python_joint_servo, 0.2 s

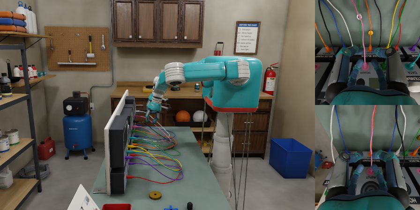R joints 66 50 -77 106 62 -74 26, 478 -197 191, 26 0 -96, 66 73 18, 31, tips 0 -22 123, 23 0 123, 0 23 123, -22 0 123. L joints 86 28 -95 93 73 -66 44, 471 52 190, 25 0 -97, -70 69 -18, 32, tips 0 22 123, 22 0 123, 0 -23 123, -22 0 123. Torso joints 648. Base. Camera 436 1412 626, 0 -97 -24, -100 0 2
right.servo_j([1.158, 0.876, -1.344, 1.845, 1.082, -1.289, 0.453])
right.gripper.move(0.031)
right.move_thumb(0.000, -0.022, 0.123)
right.move_index(0.023, 0.000, 0.123)
right.move_middle(0.000, 0.023, 0.123)
right.move_ring(-0.022, 0.000, 0.123)
left.servo_j([1.507, 0.481, -1.665, 1.616, 1.271, -1.150, 0.775])
left.gripper.move(0.032)
left.move_thumb(0.000, 0.022, 0.123)
left.move_index(0.022, 0.000, 0.123)
left.move_middle(0.000, -0.023, 0.123)
left.move_ring(-0.022, 0.000, 0.123)
torso.move(0.648)
base.move(0.000, 0.000, 0.000)

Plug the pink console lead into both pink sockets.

right.servo_j([1.101, 1.010, -1.343, 2.022, 1.049, -1.285, 0.497])
right.gripper.move(0.032)
right.move_index(0.022, 0.000, 0.123)
right.move_middle(0.000, 0.022, 0.123)
right.move_ring(-0.023, 0.000, 0.122)
left.servo_j([1.495, 0.578, -1.686, 1.847, 1.189, -1.179, 0.929])
left.move_index(0.022, 0.000, 0.122)
left.move_middle(0.000, -0.022, 0.123)
